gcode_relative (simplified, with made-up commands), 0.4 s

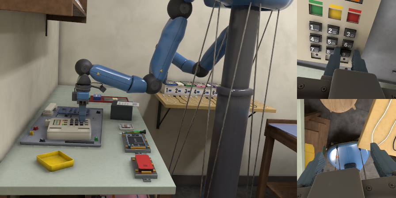R 568 -66 136, 0 0 -100, 0 -100 0, 94. L 198 613 53, 0 -1 -100, 93 -37 0, 26. Base. Camera -1040 1137 441, 80 -57 -21, -56 -82 8

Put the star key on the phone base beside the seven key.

T2 G91 G1 X17.3 Y-0.4 Z21.7 A0.0 B0.0 C-1.2 S21.2
